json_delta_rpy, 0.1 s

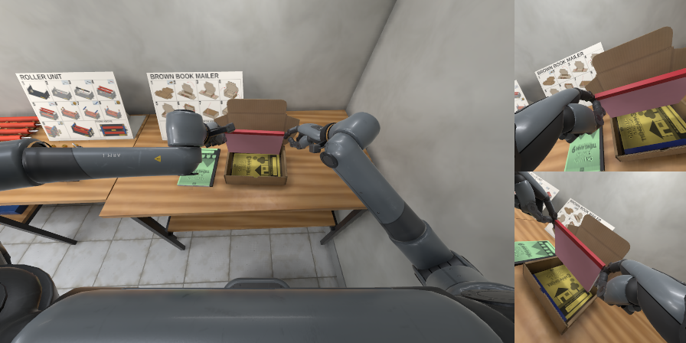R 532 -133 201, 8 20 -98, 94 33 14, 0, tips 35 78 95, 30 110 121, 6 40 65, -13 37 60. L 537 118 207, 7 -22 -97, -97 -25 -1, 0, tips 35 -78 94, 30 -111 120, 6 -40 65, -13 -37 59. Base. Head 0 54. Camera 125 -1 643, 59 0 -81, 0 -100 0

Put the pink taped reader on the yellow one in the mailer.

{"right": {"position": {"x": 3.9, "y": -3.0, "z": -0.2}, "rotation": {"roll": 0.1, "pitch": -0.1, "yaw": 0.2}}, "left": {"position": {"x": 1.4, "y": -2.1, "z": 0.1}, "rotation": {"roll": 0.0, "pitch": 0.4, "yaw": 0.4}}}
